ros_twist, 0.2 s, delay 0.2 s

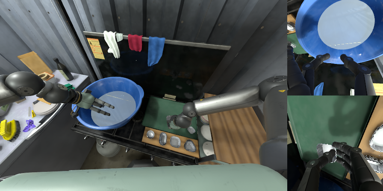R 433 -224 782, 37 -1 -93, -93 8 -37, 0, tips 0 -7 144, 23 3 145, 0 8 146, -23 5 145. L 474 252 1006, 42 -28 -87, 57 82 1, 27, tips 0 23 145, 23 -102 129, 0 -21 146, -23 -103 129. Base. Head -2 50. Camera 131 -3 1479, 64 -2 -77, -3 -100 0

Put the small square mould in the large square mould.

right_twist: {linear: {x: -0.124, y: -0.052, z: 0.001}, angular: {x: 0.02, y: -0.08, z: 1.35}}
right_gripper: {position: 0.000}
right_thumb: {thumb_x: 0.000, thumb_y: 0.000, thumb_z: 0.000}
right_index: {index_x: 0.000, index_y: 0.000, index_z: 0.000}
right_middle: {middle_x: 0.000, middle_y: 0.000, middle_z: 0.000}
right_ring: {ring_x: 0.000, ring_y: 0.000, ring_z: 0.000}
left_twist: {linear: {x: 0.000, y: 0.000, z: 0.000}, angular: {x: 0.00, y: 0.00, z: 0.00}}
left_gripper: {position: 0.027}
left_thumb: {thumb_x: 0.000, thumb_y: 0.000, thumb_z: 0.000}
left_index: {index_x: 0.000, index_y: 0.000, index_z: 0.000}
left_middle: {middle_x: 0.000, middle_y: 0.000, middle_z: 0.000}
left_ring: {ring_x: 0.000, ring_y: 0.000, ring_z: 0.000}
cmd_vel: {linear: {x: 0.000, y: 0.000}, angular: {z: 0.00}}
head: {pan: 0.00, tilt: 0.00}
